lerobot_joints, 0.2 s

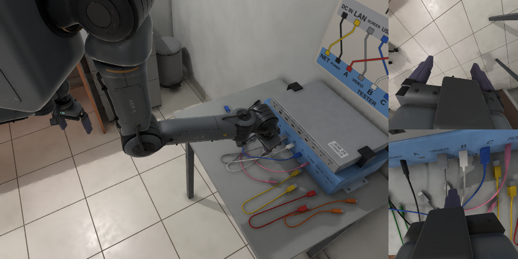R joints -1 -7 62 92 -6 -65 -8, 267 -602 822, 23 -27 -94, -76 -65 0, 0. L joints -23 13 -37 110 37 -82 2, 220 119 820, 0 0 -100, 0 -100 0, 94. Torso joints 576. Base. Camera -342 -443 1604, 63 12 -77, 19 -98 1
{"right_j1.pos": -1.4, "right_j2.pos": -6.8, "right_j3.pos": 62.3, "right_j4.pos": 91.8, "right_j5.pos": -5.7, "right_j6.pos": -64.8, "right_j7.pos": -7.5, "right_grip.pos": 0, "left_j1.pos": -23.4, "left_j2.pos": 12.6, "left_j3.pos": -37.4, "left_j4.pos": 109.7, "left_j5.pos": 36.8, "left_j6.pos": -82.1, "left_j7.pos": 2.4, "left_grip.pos": 100, "t1.pos": 576.3, "forward.pos": 0.0, "left.pos": 0.0, "turn_left.pos": 0.0}

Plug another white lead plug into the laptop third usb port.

{"right_j1.pos": -1.1, "right_j2.pos": -5.9, "right_j3.pos": 62.1, "right_j4.pos": 88.9, "right_j5.pos": -5.4, "right_j6.pos": -62.6, "right_j7.pos": -7.6, "right_grip.pos": 0, "left_j1.pos": -23.4, "left_j2.pos": 12.6, "left_j3.pos": -37.4, "left_j4.pos": 109.7, "left_j5.pos": 36.8, "left_j6.pos": -82.1, "left_j7.pos": 2.4, "left_grip.pos": 100, "t1.pos": 576.3, "forward.pos": -0.1, "left.pos": 0.1, "turn_left.pos": 0.0}
